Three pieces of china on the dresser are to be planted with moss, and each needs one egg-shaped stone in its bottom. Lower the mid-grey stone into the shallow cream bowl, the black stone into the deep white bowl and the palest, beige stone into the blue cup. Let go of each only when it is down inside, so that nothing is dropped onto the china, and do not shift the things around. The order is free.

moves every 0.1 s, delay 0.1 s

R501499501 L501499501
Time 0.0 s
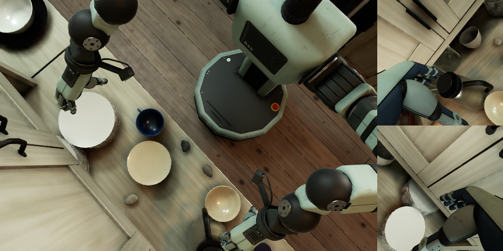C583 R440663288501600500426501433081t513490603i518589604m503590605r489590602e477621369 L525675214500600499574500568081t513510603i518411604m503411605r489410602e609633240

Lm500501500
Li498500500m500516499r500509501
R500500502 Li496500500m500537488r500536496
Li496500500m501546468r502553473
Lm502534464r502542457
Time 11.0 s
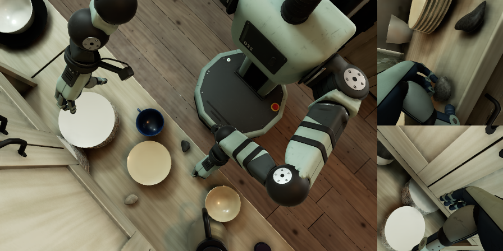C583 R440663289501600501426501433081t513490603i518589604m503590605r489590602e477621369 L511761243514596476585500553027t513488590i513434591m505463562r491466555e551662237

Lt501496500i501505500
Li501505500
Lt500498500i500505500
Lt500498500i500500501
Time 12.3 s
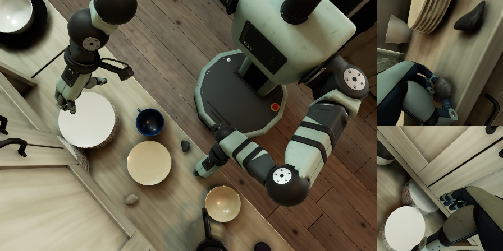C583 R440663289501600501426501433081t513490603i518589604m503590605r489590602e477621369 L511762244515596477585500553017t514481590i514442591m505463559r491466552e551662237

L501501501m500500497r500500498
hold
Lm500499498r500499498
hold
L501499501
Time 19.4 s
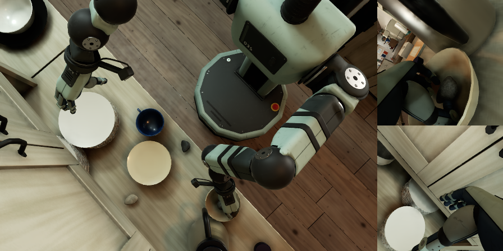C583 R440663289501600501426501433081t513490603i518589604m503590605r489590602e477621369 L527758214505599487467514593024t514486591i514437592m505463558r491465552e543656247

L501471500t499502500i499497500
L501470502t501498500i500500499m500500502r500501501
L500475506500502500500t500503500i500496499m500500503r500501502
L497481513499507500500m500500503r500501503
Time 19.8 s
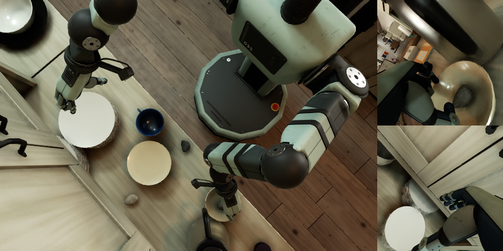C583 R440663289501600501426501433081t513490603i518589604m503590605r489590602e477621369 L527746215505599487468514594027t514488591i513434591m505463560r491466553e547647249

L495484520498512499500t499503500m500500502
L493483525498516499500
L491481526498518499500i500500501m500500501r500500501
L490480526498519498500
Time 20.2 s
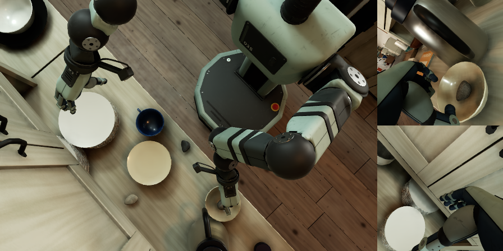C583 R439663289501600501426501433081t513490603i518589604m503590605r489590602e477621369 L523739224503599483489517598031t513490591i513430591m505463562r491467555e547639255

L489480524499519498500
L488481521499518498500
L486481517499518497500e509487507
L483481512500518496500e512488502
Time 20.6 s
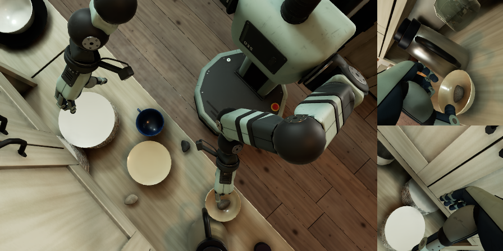C583 R440663289501600501426501433081t513490603i518589604m503590605r489590602e477621369 L519731233501598480514519597031t513490591i513431592m505463562r491466555e548633260

L481482507501518496500
L479482503502518496500
L479482501503518496500
L478481499503518496500
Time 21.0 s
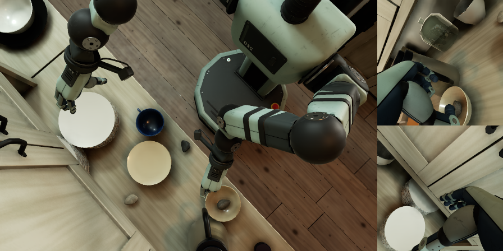C583 R440663289501600501426501433081t513490603i518589604m503590605r489590602e477621369 L510724235503598481540516590031t513490591i513431592m505463562r491466555e555628260

L477481498503518497500
L477482499503518497500
L478481499502519496500
L478481498502519496500
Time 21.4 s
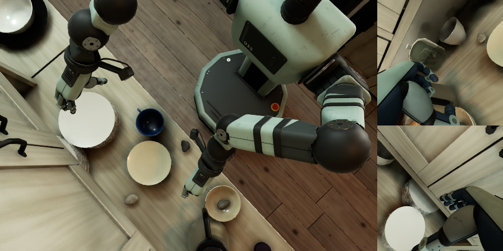C583 R440663289501600501426501433081t513490603i518589604m503590605r489590602e477621369 L499715235505599485566508574031t513490591i513431592m505463562r491466555e564625256

L478482498503518497500
L479484498503516497500
L482486498502514497500
L487489499502511498500
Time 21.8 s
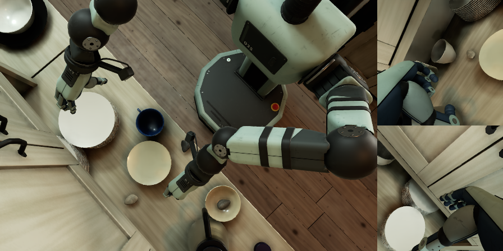C583 R440663289501600501426501433081t513490603i518589604m503590605r489590602e477621369 L489708234507599487583501556031t513490591i513431592m505463562r491466555e567625254

L492492500501507499500
L497496500500504500500
hold
hold
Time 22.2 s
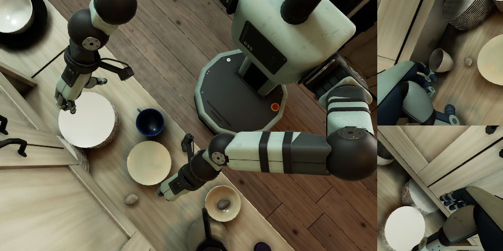C583 R440663289501600501426501433081t513490603i518589604m503590605r489590602e477621369 L487706234507599488586500550031t513490591i513431592m505463562r491466555e567625253

hold
hold
hold
L502500501
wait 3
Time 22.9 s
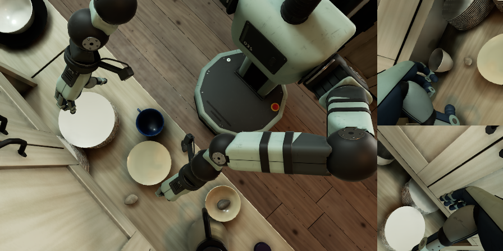C583 R440663289501600501426501433081t513490603i518589604m503590605r489590602e477621369 L487706234507599488586500550031t513490591i513431592m505463562r491466555e567625253

R501501501 L501501501
R501506501e499507498 L501506501e498509497
R501513501e500515497 L501513501e499517498
R501520500e500521497 L501520500e499523499
R501524500e498523498 L501525500e497524499
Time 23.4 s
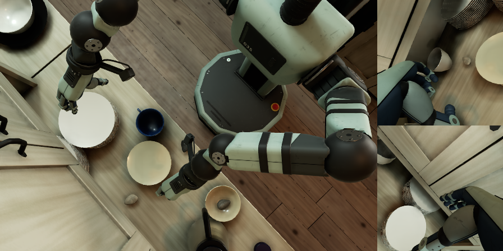C583 R440666289501600501426501433081t513490603i518589604m503590605r489590602e477624369 L487710234507599488586500550031t513490591i513431592m505463562r491466555e567629252

R501526500e497523499 L501526500e496524498
R501523501e498522499 L501523501e497523499
R501519501e500521498 L501519501e499521500
R502519501e500521498 L501519501e499522500
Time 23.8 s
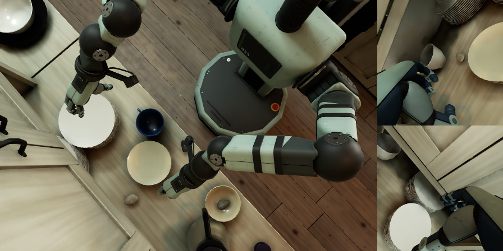C583 R439678289501600501426501433081t513490603i518589604m503590605r489590602e477636369 L487722234507599488586500550031t513490591i513431592m505463562r491466555e567641252

R502521501e499522498 L501520500e498523499
R501520501e499521498 L501520500e498522499
R501519500e500520498 L501519500e499521500
R501518500e500521497 L501519501e499521500
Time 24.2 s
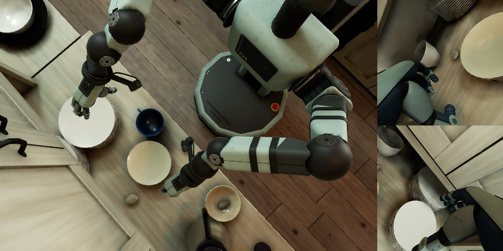C583 R440687289501600501426501433081t513490603i518589604m503590605r489590602e477645369 L487731234507599488586500550031t513490591i513431592m505463562r491466555e567650252

R501515501e501520497 L501515501e500520501
R501508501e502514497 L501508501e501514501
hold
hold
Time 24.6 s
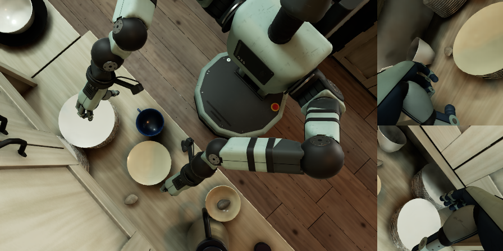C583 R439693289501600501426501433081t513490603i518589604m503590605r489590602e477650369 L487736234507599488586500550031t513490591i513431592m505463562r491466555e567655252

hold
hold
hold
L494503497499505500500
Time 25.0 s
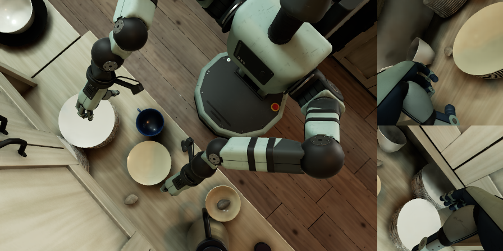C583 R440692289501600500426501433081t513490603i518589604m503590605r489590602e477650369 L487736234507599488586500550031t513490591i513431592m505463562r491466555e567655252

L487505494497511500500
L482507491495515501500
L480508491495517501500
L480508491495518501500
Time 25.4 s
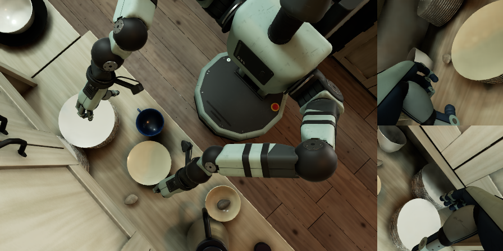C583 R439693289501600501426501433081t513490603i518589604m503590605r489590602e477650369 L479739230503598481595503532031t513490591i513431592m505463562r491466555e564659250

L480508491495518501500
L480508490495518501500
L480508490495518501500
L480508491495518501500
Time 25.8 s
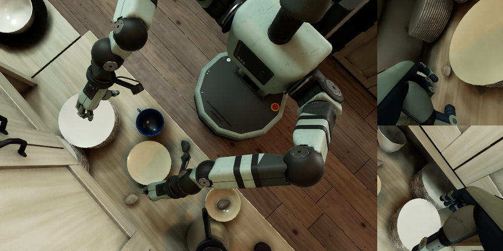C583 R440692289501600501426501433081t513490603i518589604m503590605r489590602e477650369 L471742226498597475600505508031t513490591i513431592m505463562r491466555e561663247

L480508491494518501500
L480509492494518501500
L481509492495518501500
L481509492495518501500
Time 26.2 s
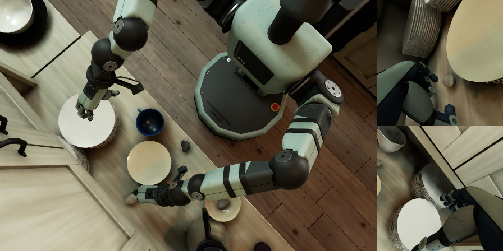C583 R440692289501600501426501433081t513490603i518589604m503590605r489590602e477650369 L462746223489594469598505480031t513490591i513431592m505463562r491466555e555671245

L481510492495518501500
L481510493495517501500
L481510492495517501500
L481509493495517501500
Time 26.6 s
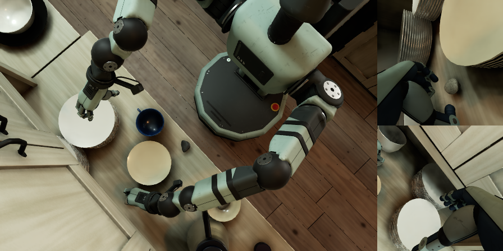C583 R440692289501600501426501433081t513490603i518589604m503590605r489590602e477650369 L451751219479592466588503452031t513490591i513431592m505463562r491466555e546684245

L484508493495515501500
L488507495496512500500
L492505497497509500500
hold
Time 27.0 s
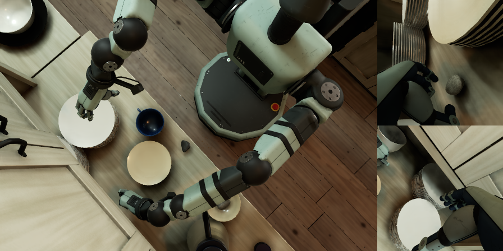C583 R439693289501600501426501433081t513490603i518589604m503590605r489590602e477650369 L445754216472590466577500436031t513490591i513431592m505463562r491466555e539697247

L500500501499501501500
hold
L502499501500500500500
hold
hold
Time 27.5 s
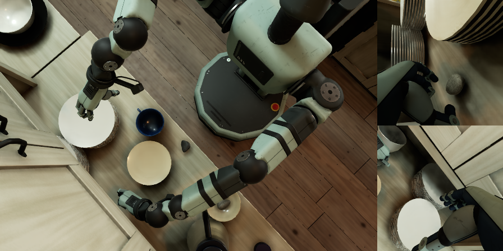C583 R440692289501600500426501433081t513490603i518589604m503590605r489590602e477650369 L444754216471589465576500435031t513490591i513431592m505463562r491466555e539698247

hold
hold
hold
L502498501
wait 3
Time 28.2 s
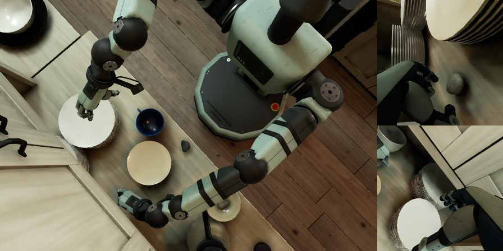C583 R440692289501600501426501433081t513490603i518589604m503590605r489590602e477650369 L444754216471589465576500435031t513490591i513431592m505463562r491466555e539698247

L503503505
L504506509500501501500
L504508507
L503509503
